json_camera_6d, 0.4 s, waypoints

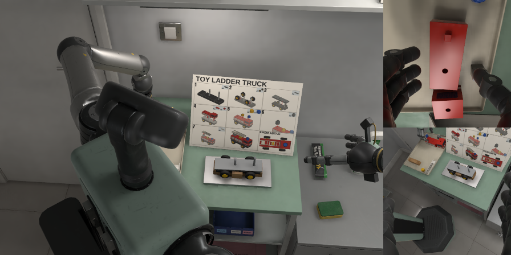R 365 65 1144, -49 -6 87, 86 -23 47, 126, tips 0 -75 145, 23 74 147, 0 74 147, -23 74 147. L -177 -22 1795, 3 64 77, 18 -76 63, 64, tips 0 42 145, 23 -40 146, 0 -40 146, -23 -40 147. Base. Camera 1443, -3 -64 -77
{"right": {"position": [0.365, 0.065, 1.144], "rotation": [-0.169, -0.972, -0.163, 0.856, -0.226, 0.465], "gripper": 0.126, "thumb": [0.000, -0.075, 0.145], "index": [0.023, 0.074, 0.147], "middle": [0.000, 0.074, 0.147], "ring": [-0.023, 0.074, 0.147]}, "left": {"position": [-0.177, -0.022, 1.795], "rotation": [-0.983, -0.121, 0.135, 0.180, -0.759, 0.626], "gripper": 0.064, "thumb": [0.000, 0.042, 0.145], "index": [0.023, -0.040, 0.146], "middle": [0.000, -0.040, 0.146], "ring": [-0.023, -0.040, 0.147]}, "base": [0.000, 0.000, 0.000]}

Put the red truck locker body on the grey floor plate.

{"right": {"position": [0.365, 0.066, 1.143], "rotation": [-0.169, -0.972, -0.165, 0.856, -0.227, 0.465], "gripper": 0.126, "thumb": [0.000, -0.075, 0.145], "index": [0.023, 0.074, 0.147], "middle": [0.000, 0.074, 0.147], "ring": [-0.023, 0.074, 0.147]}, "left": {"position": [-0.168, 0.011, 1.829], "rotation": [-0.983, -0.115, 0.140, 0.178, -0.759, 0.626], "gripper": 0.064, "thumb": [0.000, 0.042, 0.145], "index": [0.023, -0.040, 0.146], "middle": [0.000, -0.040, 0.146], "ring": [-0.023, -0.040, 0.147]}, "base": [0.000, 0.000, -0.001]}
